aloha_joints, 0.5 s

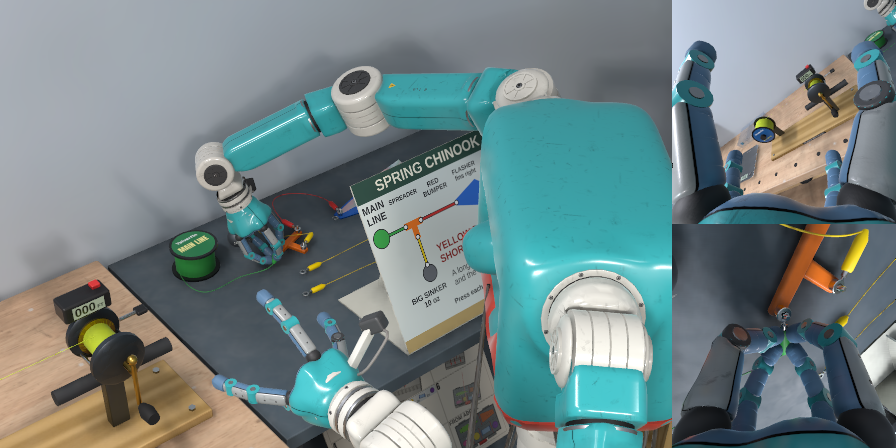R joints 66 47 -83 48 101 -91 -123, 475 -410 24, -43 0 -90, -63 72 30, 7, tips 0 -9 121, 12 0 121, 0 12 122, -11 0 122. L joints 6 55 33 130 -75 56 -103, 394 322 431, 66 -75 -7, -74 -67 5, 126, tips 0 73 123, 73 0 123, 0 -73 123, -73 0 123. Torso joints 533. Base. Camera 278 1261 1258, 4 -82 -57, -100 -3 -3
[0.102, 0.969, 0.571, 2.267, -1.307, 0.981, -1.791, 1.00, 0.000, 0.073, 0.123, 0.073, 0.000, 0.123, 0.000, -0.073, 0.123, -0.073, 0.000, 0.123, 1.144, 0.820, -1.457, 0.830, 1.760, -1.594, -2.147, 0.06, 0.000, -0.009, 0.121, 0.012, 0.000, 0.121, 0.000, 0.012, 0.122, -0.011, 0.000, 0.122, 0.533, 0.000, 0.000, 0.000]

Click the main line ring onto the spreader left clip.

[0.107, 0.972, 0.563, 2.266, -1.312, 0.978, -1.787, 1.00, 0.000, 0.073, 0.123, 0.073, 0.000, 0.123, 0.000, -0.073, 0.123, -0.073, 0.000, 0.123, 1.095, 0.788, -1.389, 0.676, 1.831, -1.600, -2.334, 0.00, 0.000, 0.014, 0.103, -0.022, 0.000, 0.091, 0.000, -0.022, 0.091, 0.024, 0.000, 0.089, 0.533, 0.000, 0.000, 0.000]
